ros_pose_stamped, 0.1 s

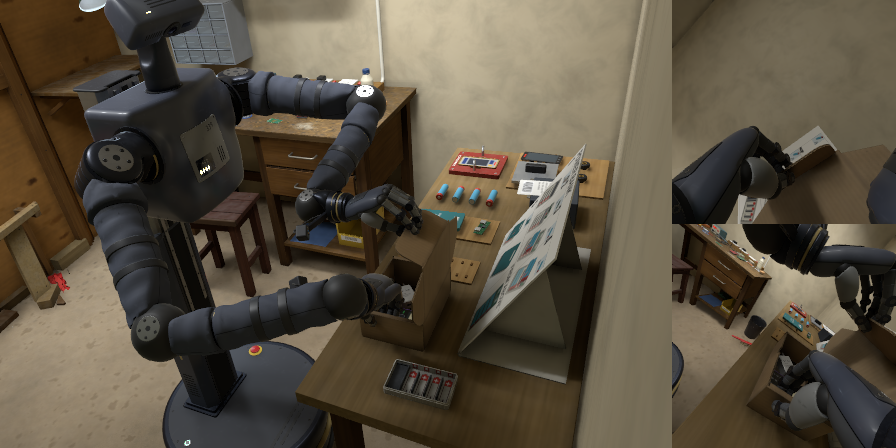R 545 -134 63, -3 21 -98, 3 98 21, 6, tips 15 33 124, 21 54 125, 4 54 126, -13 54 122, -27 55 110. L 600 -47 217, 86 -3 -51, -51 1 -86, 0, tips 15 -40 125, 22 -53 126, 4 -54 124, -12 -53 122, -26 -52 109. Base. Camera 877 -850 780, -40 74 -53, 91 41 -12
right_pose: {position: {x: 0.5451, y: -0.1338, z: 0.0632}, orientation: {x: -0.016, y: -0.994, z: -0.105, w: 0.015}}
right_gripper: {position: 0.0055}
right_thumb: {thumb_x: 0.0151, thumb_y: 0.0330, thumb_z: 0.1244}
right_index: {index_x: 0.0212, index_y: 0.0535, index_z: 0.1252}
right_middle: {middle_x: 0.0040, middle_y: 0.0537, middle_z: 0.1256}
right_ring: {ring_x: -0.0128, ring_y: 0.0544, ring_z: 0.1220}
right_little: {little_x: -0.0274, little_y: 0.0549, little_z: 0.1101}
left_pose: {position: {x: 0.5997, y: -0.0474, z: 0.2169}, orientation: {x: -0.604, y: 0.624, z: -0.357, w: 0.343}}
left_gripper: {position: 0.0000}
left_thumb: {thumb_x: 0.0155, thumb_y: -0.0398, thumb_z: 0.1246}
left_index: {index_x: 0.0218, index_y: -0.0530, index_z: 0.1256}
left_middle: {middle_x: 0.0040, middle_y: -0.0538, middle_z: 0.1244}
left_ring: {ring_x: -0.0123, ring_y: -0.0531, ring_z: 0.1219}
left_little: {little_x: -0.0262, little_y: -0.0522, little_z: 0.1089}
base: {forward: 0.0000, left: 0.0000, turn_left: 0.000}

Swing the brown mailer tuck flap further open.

right_pose: {position: {x: 0.5454, y: -0.1341, z: 0.0627}, orientation: {x: -0.019, y: -0.994, z: -0.106, w: 0.017}}
right_gripper: {position: 0.0000}
right_thumb: {thumb_x: 0.0169, thumb_y: 0.0467, thumb_z: 0.1204}
right_index: {index_x: 0.0204, index_y: 0.0477, index_z: 0.1229}
right_middle: {middle_x: 0.0043, middle_y: 0.0502, middle_z: 0.1236}
right_ring: {ring_x: -0.0125, ring_y: 0.0521, ring_z: 0.1211}
right_little: {little_x: -0.0253, little_y: 0.0514, little_z: 0.1090}
left_pose: {position: {x: 0.5992, y: -0.0473, z: 0.1996}, orientation: {x: -0.569, y: 0.586, z: -0.417, w: 0.398}}
left_thumb: {thumb_x: 0.0156, thumb_y: -0.0524, thumb_z: 0.1203}
left_index: {index_x: 0.0207, index_y: -0.0449, index_z: 0.1225}
left_middle: {middle_x: 0.0041, middle_y: -0.0508, middle_z: 0.1234}
left_ring: {ring_x: -0.0118, ring_y: -0.0500, ring_z: 0.1208}
left_little: {little_x: -0.0257, little_y: -0.0514, little_z: 0.1086}
base: {forward: 0.0000, left: 0.0000, turn_left: -0.001}
